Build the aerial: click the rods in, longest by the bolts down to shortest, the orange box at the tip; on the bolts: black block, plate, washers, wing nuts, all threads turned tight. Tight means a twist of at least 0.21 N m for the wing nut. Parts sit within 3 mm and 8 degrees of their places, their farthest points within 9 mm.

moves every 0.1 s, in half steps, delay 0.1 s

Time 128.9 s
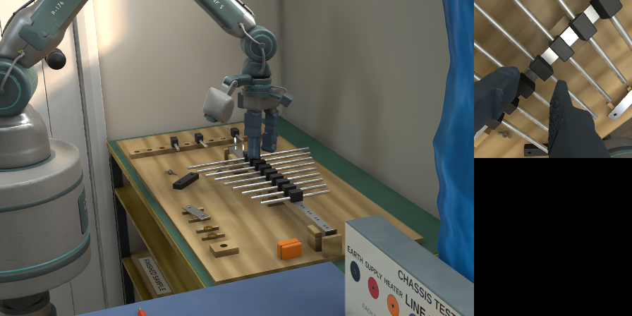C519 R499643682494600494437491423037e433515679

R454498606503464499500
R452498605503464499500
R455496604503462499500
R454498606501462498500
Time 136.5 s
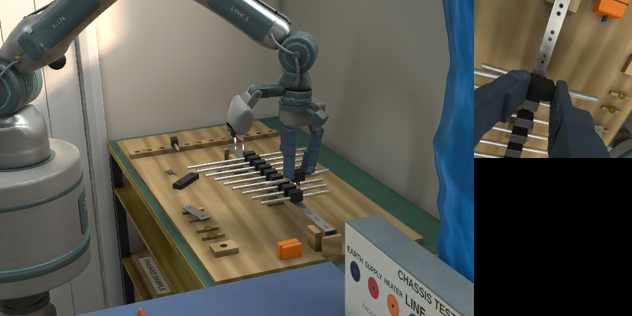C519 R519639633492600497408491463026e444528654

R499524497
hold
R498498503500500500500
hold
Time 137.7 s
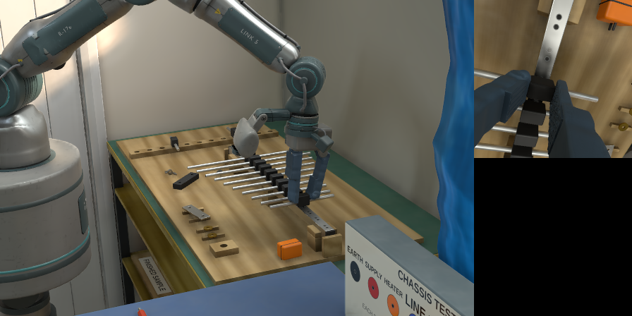C519 R520651631490599496407489466026e449535652

R496530502
R496532502
R496530502
R496520502
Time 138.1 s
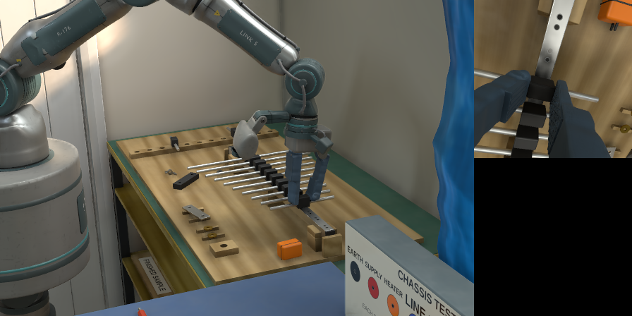C519 R520651631490599496407490466026e450536652

R496508502
R496498502
R496488502
hold
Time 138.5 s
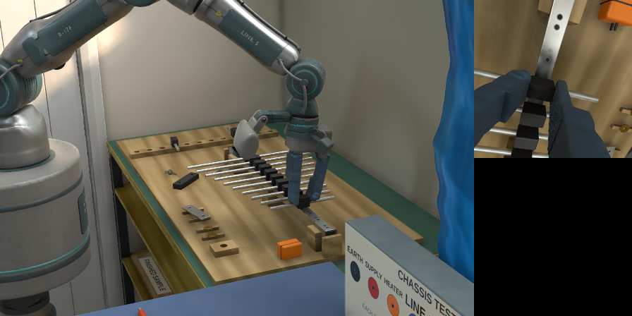C519 R520651631490599496407489466026e449536652

hold
hold
R498492503
hold
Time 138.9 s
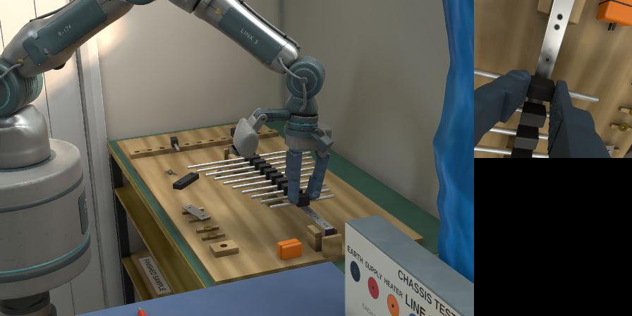C519 R520650631490599495407489466026e449535652

R499496502
R497502501
R497504501502500501511
hold
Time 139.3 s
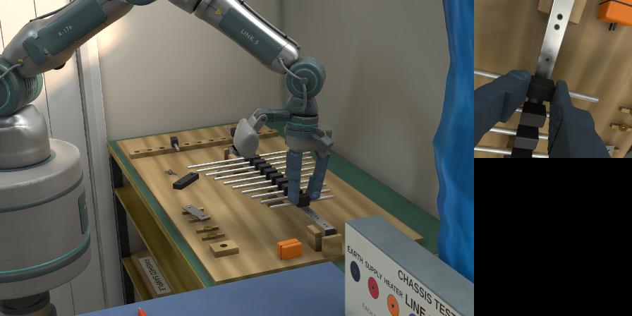C519 R520651631490599496407489466026e449535652

hold
hold
R498488503
R497468505500498500500
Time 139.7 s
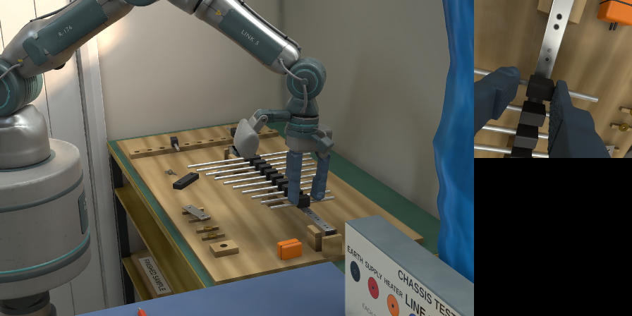C519 R520651631489599496407489466037e449536652

R492456526501492498500
R484462564501480498500
R476480597501470498500
R474492612501466498500
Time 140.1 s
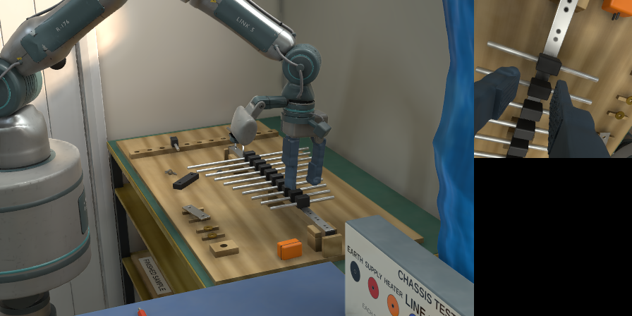C519 R519644639490599496410490458037e446531655

R473498614503466499500
R473500614503466499500
R473502614503464499500
R473502614503464499500
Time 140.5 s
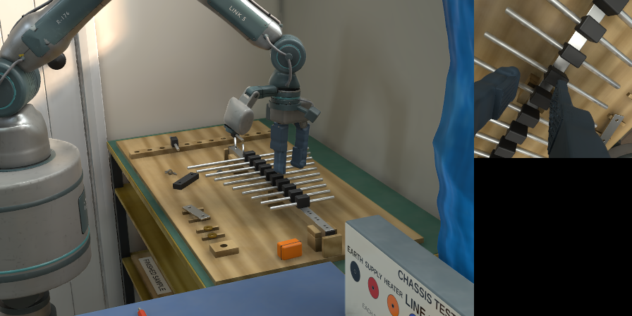C519 R514644658492600495421491440037e443525667

R473500614503464499500
R473500614503466499500
R473502614501466498500
R473502614501464498500
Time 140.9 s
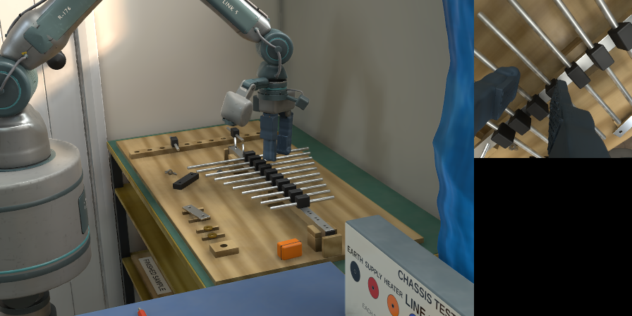C519 R509645684494600494440492420037e439521678

R473502614503464499500
R474502612503464499500
R472502611503466499500
R471502613501466498500
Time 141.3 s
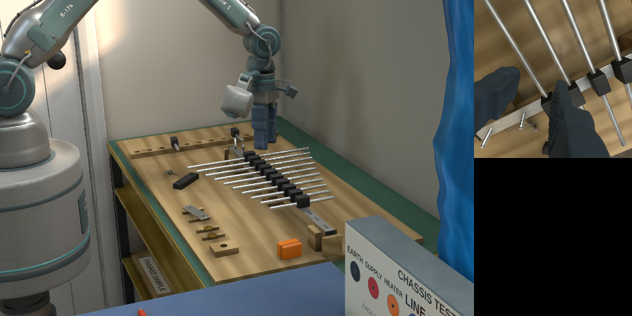C519 R504646707497600493462493408037e436521690

R471502613501466498500
R474502612500464500500
R474502612502464501500
R474502612502464501500
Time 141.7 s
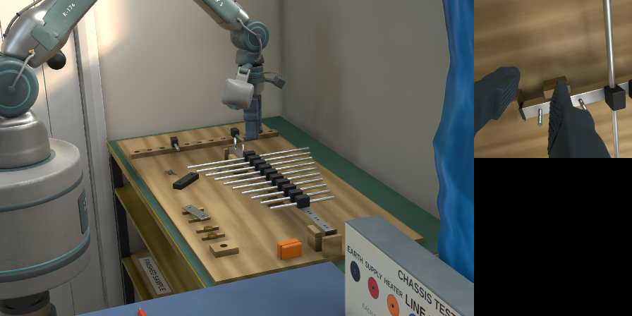C519 R499647729499600492486492401037e433522702

R472502611501466498500
R474502612501466498500
R474500612500466500500
R473502609500464500500
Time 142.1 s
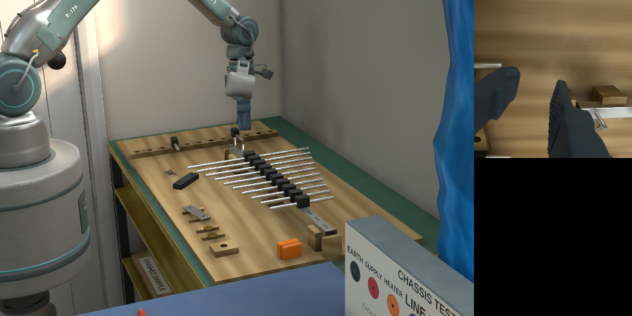C519 R494648752501600492510492401037e430526714

R474504608500466500500
R476508602500468500500
R481518579500474500500
R488530543
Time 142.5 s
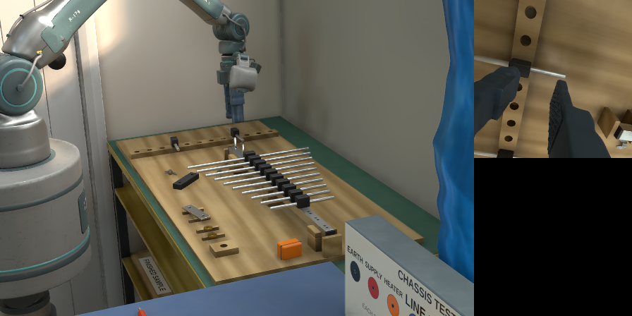C519 R489649774503600491533490406037e428533726

R494528513503494499500
R497514501
R498500499
hold
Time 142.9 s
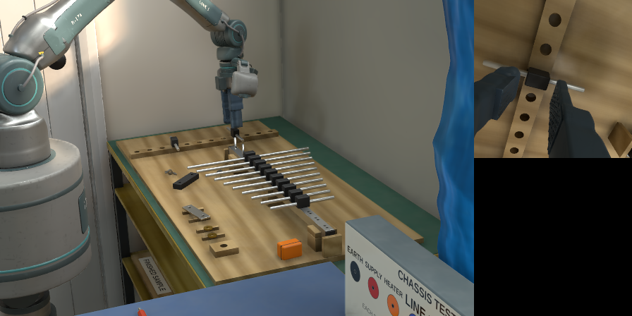C519 R488654778503600492537491408037e428537730

hold
R501510498500504500500
R502522501501506498500
R499530502
R496526502
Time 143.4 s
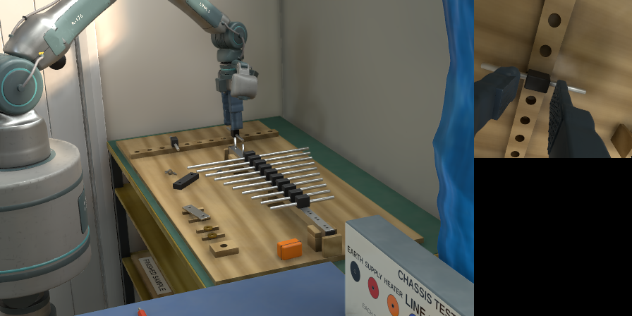C519 R489657778503600492535491407037e429538730

R497516501
hold
R498502499500500500490
R498502499500500500490
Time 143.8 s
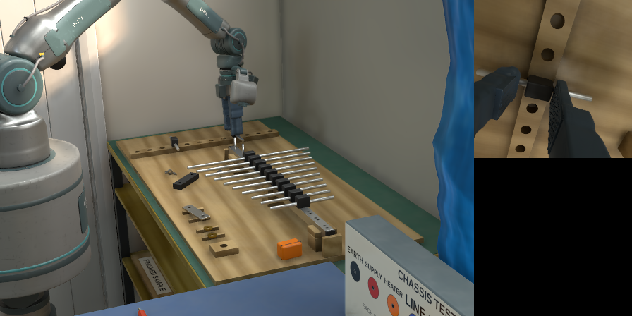C519 R488660778504600492535491407037e429540731

R499502497500500500490
R498504496500500500490
R498502496500500500490
R498502496500500500490
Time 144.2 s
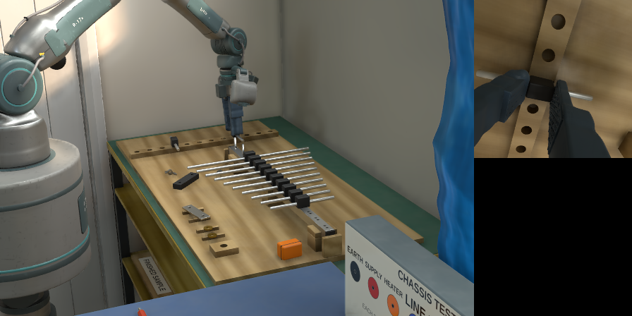C519 R488660779504600492535492407027e429540731

hold
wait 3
R498480496
R500454493500502500500
R504422479500506500500
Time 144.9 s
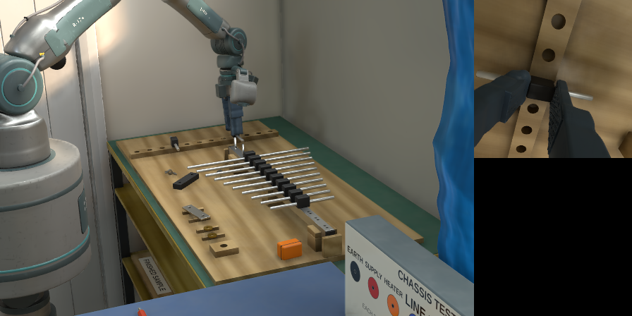C519 R488659779504600492535491407026e429540731

R508412455500512500500
R516432425500520500500
R522464397499528502500
R525486382499534502500
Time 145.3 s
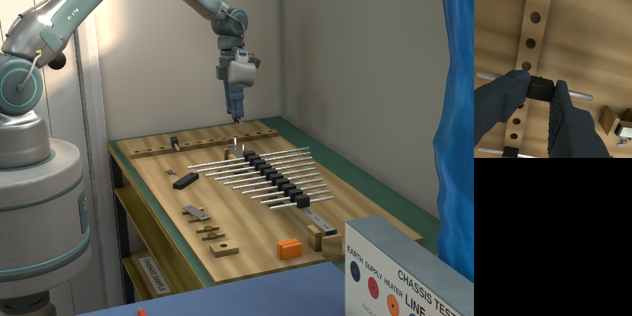C519 R490645771504600492527492404026e427530724

R526490381499534502500
R523492381498534499500
R523494381498534499500
R525492382498534499500
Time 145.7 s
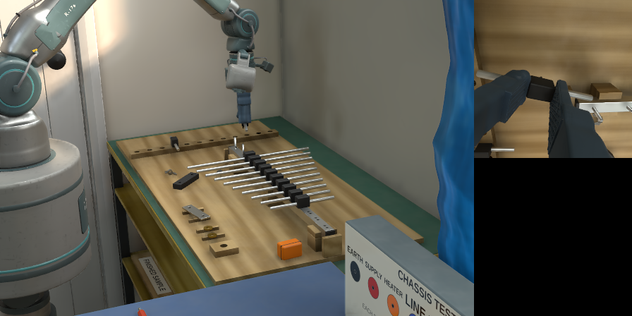C519 R495643748501600492504492400026e429524712

R526492381499534502500
R526492381500534500500
R523494381500534500500
R523492381498532499500
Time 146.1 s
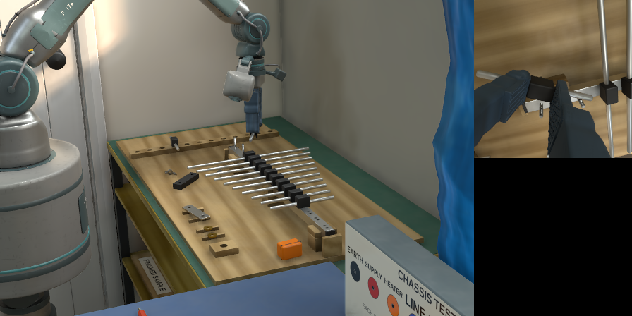C519 R501642724498600492480492402026e432520700

R525492382497532501500
R525492382497534501500
R525494382500534500500
R525494382498534499500
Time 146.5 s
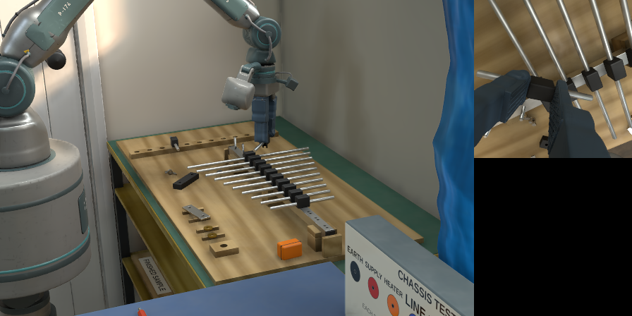C519 R505641703497600492461492408026e435519688

R525494382498534499500
R526494385498534499500
R524492384500532500500
R525492382500532500500
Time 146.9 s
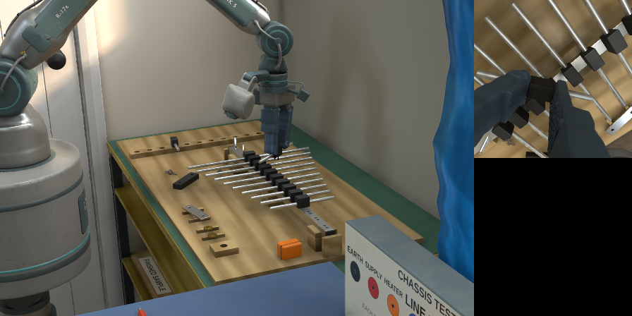C519 R511641677495600494438492422026e438520676

R525494382497534501500
R526494385497534501500
R525492387498534499500
R524494384498534499500
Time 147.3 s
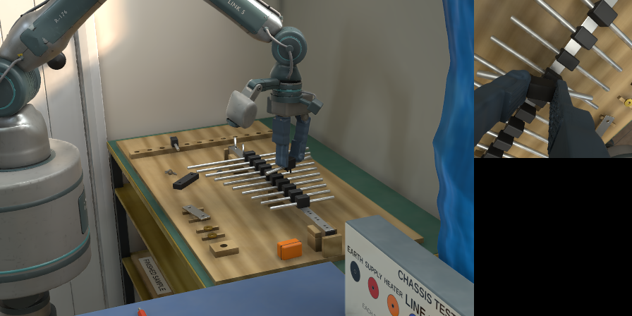C519 R516640653493600495422491438026e442524664

R523494386498534499500
R523500393498530499500
R521508403498528499500
R513522437498518499500
